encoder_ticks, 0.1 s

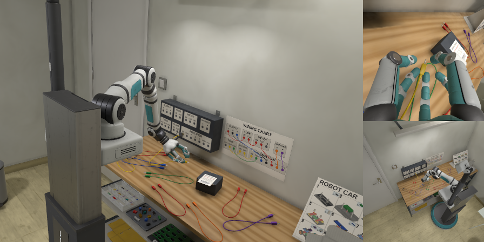R joints -28 71 86 105 -52 79, 638 91 862, 40 -65 -64, -91 -33 -24, 42, tips 0 -36 147, 35 -11 147, 22 30 147, -2 13 149, -13 -8 150. Torso joints 837. Base. Camera -549 -986 1688, 68 65 -34, 71 -70 9
1730,2854,3031,3241,1454,2945,42,0,-36,147,35,-11,147,22,30,147,-2,13,149,-13,-8,150,837,0,0,2048

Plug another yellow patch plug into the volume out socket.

1730,2854,3030,3241,1453,2944,38,0,-36,147,35,-11,146,22,30,147,-5,6,147,-8,0,146,837,0,0,2048
